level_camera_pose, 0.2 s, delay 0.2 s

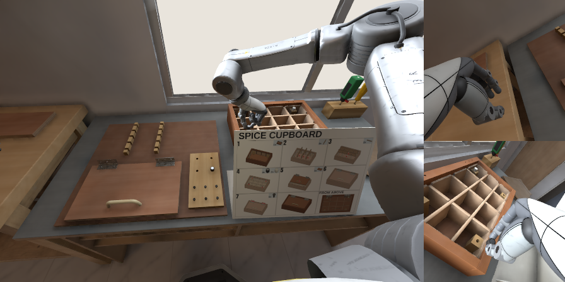R 149 431 500, 0 100 -1, 99 0 16, 3, tips 16 35 134, 17 62 135, 7 48 68, -11 46 61. L -632 362 298, 0 100 0, 31 0 -95, 24, tips 15 -30 134, 26 -70 135, 6 -70 136, -11 -44 71. Base. Head -13 46. Camera 584, 0 72 69, 100 0 0
R537608375500600499599500516003t500500500i500500500m500500500r500500500 L342590325500600500531500405024t500500500i500500500m500500500r500500500 B500500500 E500500

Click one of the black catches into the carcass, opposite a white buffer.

R542616378500600500600500510000t501511497i501489496r500499500 L342591325500600500531500405024
